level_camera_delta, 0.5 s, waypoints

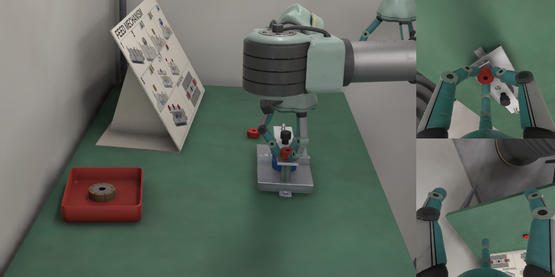R 458 432 1563, 0 100 0, -77 0 -63, 142, tips 0 -82 147, 71 41 147, -71 41 147. L 172 521 1181, 0 100 0, -99 0 13, 24, tips 0 20 146, 17 -10 146, -18 -10 146. Base. Camera 605, 1 39 92, 100 -3 0

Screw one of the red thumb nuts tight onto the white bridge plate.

R500500500500500500500 L500500500500649499486t500488494i483512491m518508491 B500500500
